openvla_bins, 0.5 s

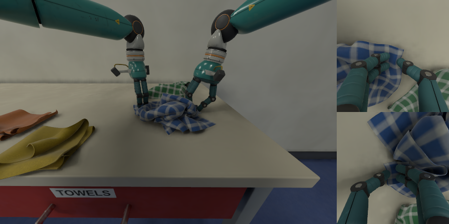R 99 -20 397, -23 88 41, -97 -17 -19, 11, tips 0 -14 145, 12 14 147, -12 14 147. L -107 -39 440, 2 92 40, -44 -35 83, 13, tips 0 16 145, 12 -14 147, -12 -14 147. Base. Head 0 26. Camera 974, 0 -90 -44

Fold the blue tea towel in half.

124 129 128 128 126 132 0 128 133 128 128 122 128 128 121 128 130 130 125 128 128 128 0 128 123 128 128 134 128 128 134 128 128 128 128 128 128
